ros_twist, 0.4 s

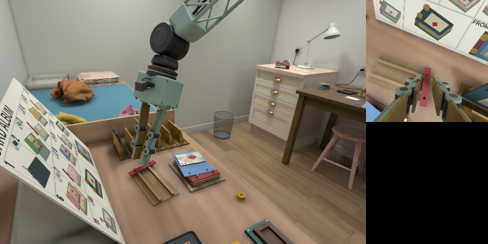R 762 -711 865, 32 11 -94, 32 -95 0, 26. Base. Camera 927 -168 1218, -45 -80 -40, -88 48 3

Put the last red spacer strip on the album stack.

twist: {linear: {x: 0.000, y: 0.000, z: -0.027}, angular: {x: 0.00, y: 0.00, z: 0.00}}
gripper: {position: 0.026}
cmd_vel: {linear: {x: 0.000, y: 0.000}, angular: {z: 0.000}}
